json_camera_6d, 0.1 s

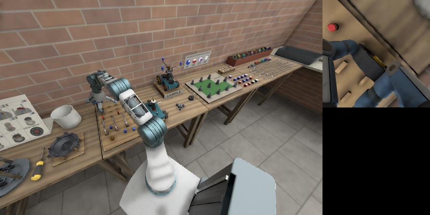R -505 -12 878, -29 66 69, -46 -73 50, 92, tips 0 -55 158, -23 0 98, 0 56 158, -126 0 136. Base. Head -54 46. Camera 1558, 0 -69 -72
{"arm": {"position": [-0.505, -0.012, 0.878], "rotation": [-0.837, 0.176, -0.518, -0.465, -0.729, 0.502], "gripper": 0.092, "thumb": [0.000, -0.055, 0.158], "index": [-0.023, 0.000, 0.098], "middle": [0.000, 0.056, 0.158], "ring": [-0.126, 0.000, 0.136]}, "base": [0.000, 0.000, 0.000], "head": [-0.946, 0.810]}

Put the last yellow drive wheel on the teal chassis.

{"arm": {"position": [-0.494, -0.030, 0.861], "rotation": [-0.836, 0.176, -0.519, -0.465, -0.730, 0.501], "gripper": 0.077, "thumb": [0.000, -0.043, 0.156], "index": [-0.023, 0.000, 0.098], "middle": [0.000, 0.036, 0.155], "ring": [-0.126, 0.000, 0.135]}, "base": [0.000, 0.000, 0.000], "head": [-0.945, 0.810]}
